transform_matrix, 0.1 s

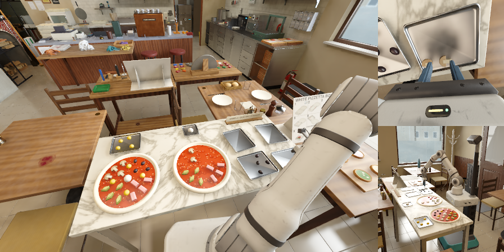R 371 -442 903, 0 -1 -100, 1 -100 1, 44. Base. Camera 7 142 1535, 74 -7 -67, -9 -100 0
matrix: 1.000 0.012 -0.004 0.371 0.012 -1.000 -0.005 -0.442 -0.004 0.005 -1.000 0.903; gripper: 0.044
base: 0.000 0.000 0.000

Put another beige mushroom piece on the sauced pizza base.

matrix: 1.000 -0.015 -0.004 0.369 -0.015 -1.000 -0.005 -0.453 -0.004 0.005 -1.000 0.897
